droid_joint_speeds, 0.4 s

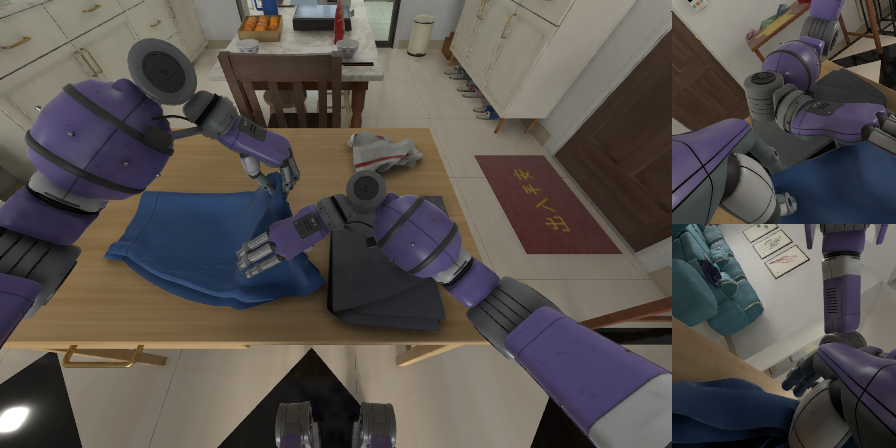R joints 65 16 -48 93 100 -72 -94, 388 126 807, 0 64 -77, -64 59 49, 83, tips 15 -2 125, 21 96 126, 4 97 125, -13 96 122. L joints 84 39 -40 100 90 -89 -43, 496 114 888, 0 0 -100, 0 100 0, 1, tips 15 -41 123, 21 -58 126, 4 -57 125, -13 -52 122. Torso joints 347. Base. Head 0 54. Camera 182 0 1216, 58 0 -81, 0 -100 0

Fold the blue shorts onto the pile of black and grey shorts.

[0.00, 0.02, 0.01, 0.01, 0.01, -0.01, 0.00, 0.26, 0.000, -0.003, -0.002, 0.000, -0.005, -0.003, 0.000, -0.015, 0.000, 0.000, -0.013, -0.001, 0.00, 0.00, 0.00, 0.00, 0.00, 0.00, 0.00, 1.00, 0.000, 0.000, 0.000, 0.000, 0.000, 0.000, 0.000, 0.000, 0.000, 0.000, 0.000, 0.000, 0.000, 0.000, 0.000, 0.000, 0.00, 0.00]
